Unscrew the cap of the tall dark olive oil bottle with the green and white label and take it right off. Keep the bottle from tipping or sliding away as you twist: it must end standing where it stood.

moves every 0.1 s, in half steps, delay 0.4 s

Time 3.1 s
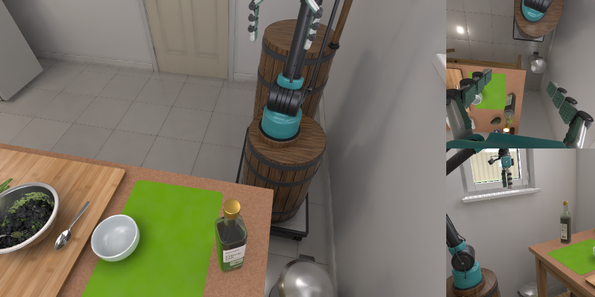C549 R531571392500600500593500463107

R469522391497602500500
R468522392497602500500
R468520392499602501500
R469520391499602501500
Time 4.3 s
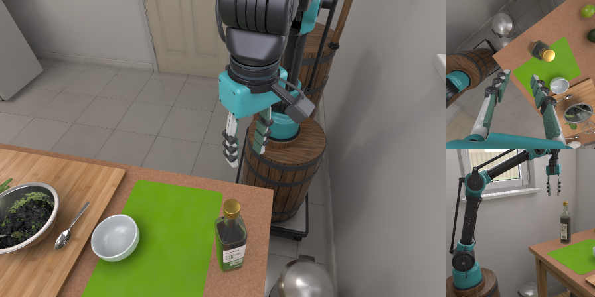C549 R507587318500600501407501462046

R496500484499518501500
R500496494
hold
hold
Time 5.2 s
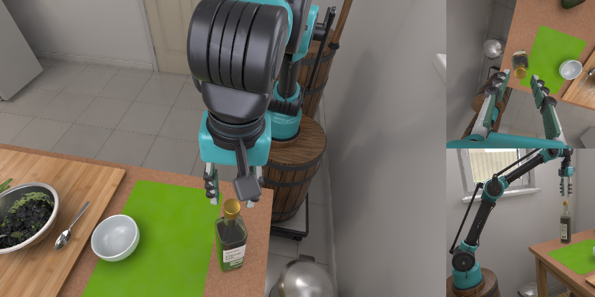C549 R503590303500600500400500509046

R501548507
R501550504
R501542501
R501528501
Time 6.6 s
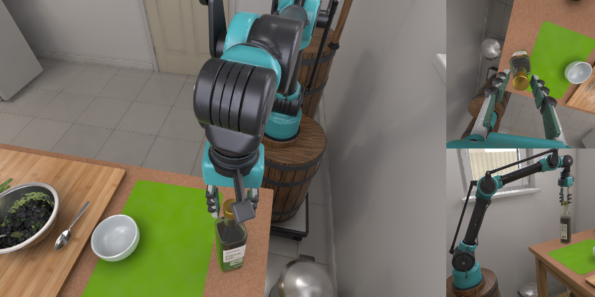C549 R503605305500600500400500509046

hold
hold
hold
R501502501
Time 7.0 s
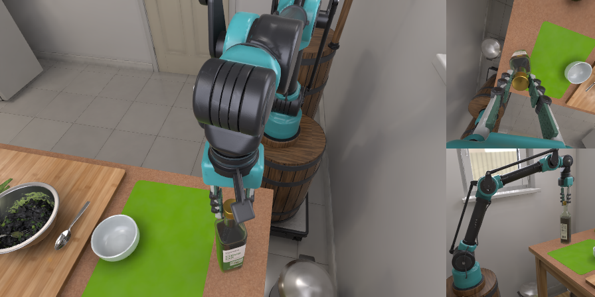C549 R503605304500600500400500509031

R501510501
R501518499
R500526497
R500528497
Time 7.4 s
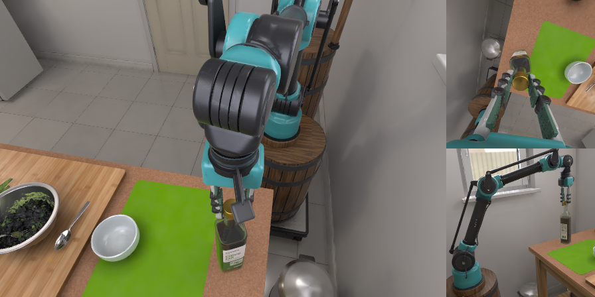C549 R503605304500600500400500509030

hold
hold
R500530497
R499530496
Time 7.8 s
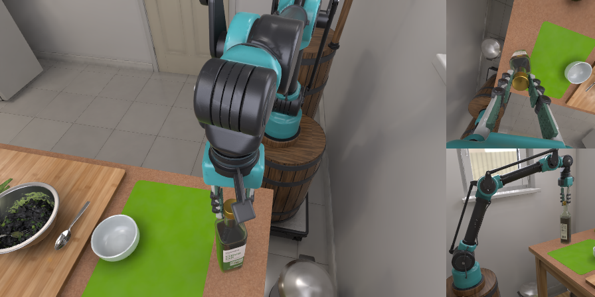C549 R503605305500600500400500509030

hold
R499532496500496500500
R499532496500492500500
R499532496500486500500
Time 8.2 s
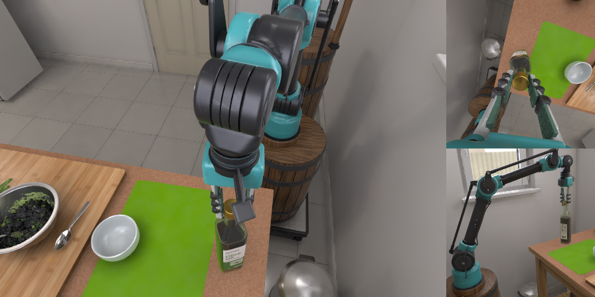C549 R503605305500600500400500509030

R499532496500480500500
R500532497500478500500
R500530497500474500500
R499532496500470500500
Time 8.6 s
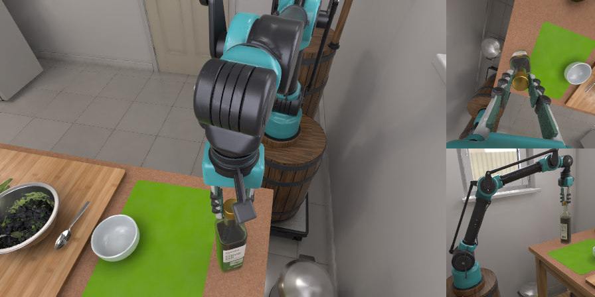C549 R503605304500600500400500507030

R499532496500468500500
R499532496500464500500
R499532496500460500500
R499532496500456500500
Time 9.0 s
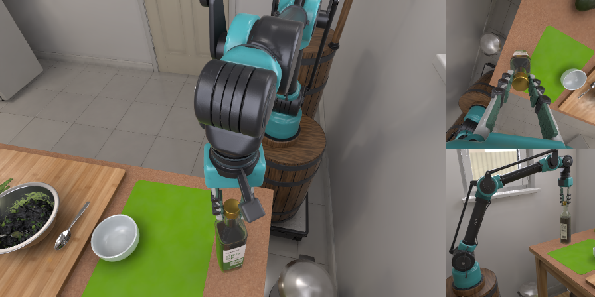C549 R503606304500600500400500493030

R499532496500452500500
R499532496500448500500
R499532496500450500500
R499532496500470500500
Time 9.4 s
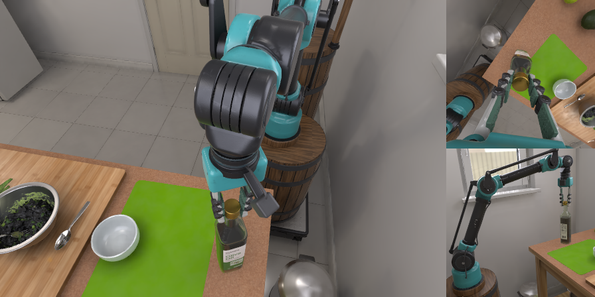C549 R503606304500600500406500465030

hold
hold
R500518500500498500500
R501506501500498500512
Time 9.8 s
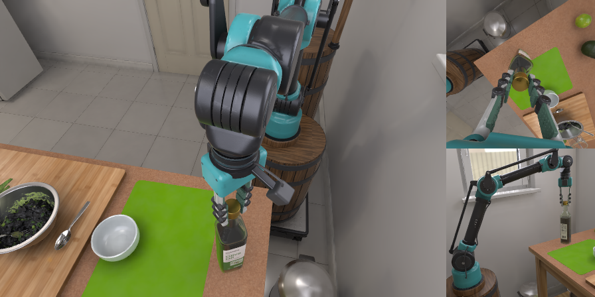C549 R503606304500600500422500437030

R501502501
hold
hold
hold
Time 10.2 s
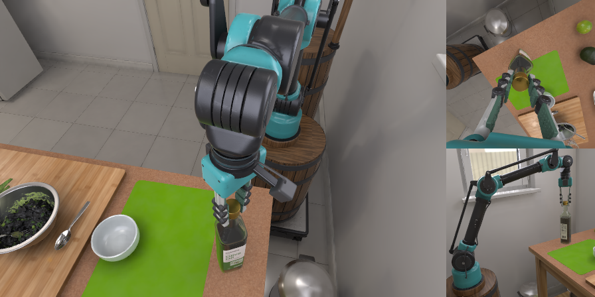C549 R503606304500600500425500434030

hold
R501492501
R501476501
R503464503500500500460
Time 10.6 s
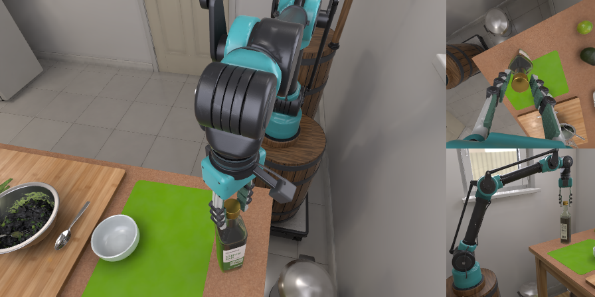C549 R503606304500600500425500433042

R501474504500500500460
R501490501500500500460
R501496501
R501496501500500500462
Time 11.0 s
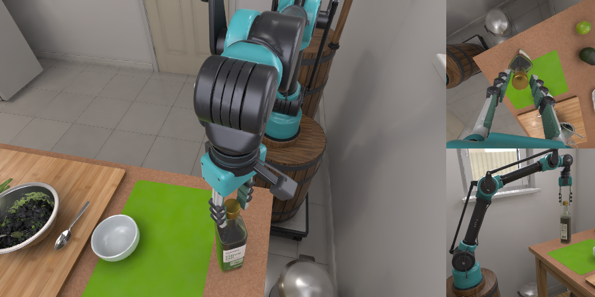C549 R503603304500600500425500433042

hold
hold
hold
hold
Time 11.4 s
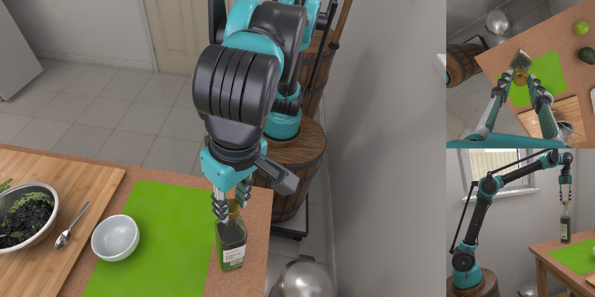C549 R503601304500600501425500433031

R501504501500494500500
R501508501500484500500
R500510500500466500500
R500510500500444500500
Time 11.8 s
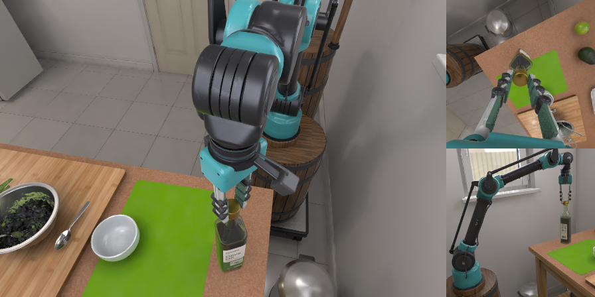C549 R503601304500600501425500433031

R500510500500416500500
R500510500500394500500
R500510500500386500500
R500510500500384500500
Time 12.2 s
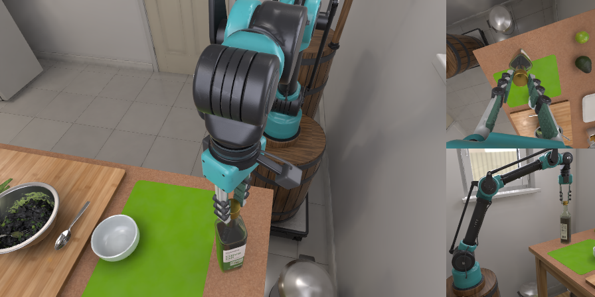C549 R503601304500600500439500421031

R500510500500382500500
R499510499500382500500
R499510499500384500500
R501510499500384500500
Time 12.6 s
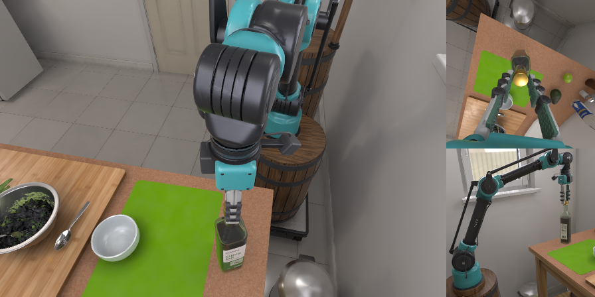C549 R503601305500600500512500401031

R501510499500384500500
R501510499500384500500
R500510500500384500500
R501510499500382500500
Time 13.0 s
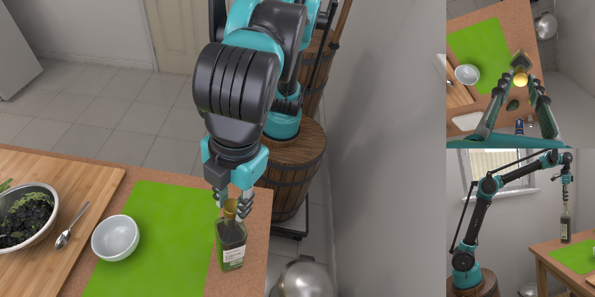C549 R503601305500600500584500446031

R501510499500382500500
R501510499500384500500
R501510499500384500500
R501510499500382500500
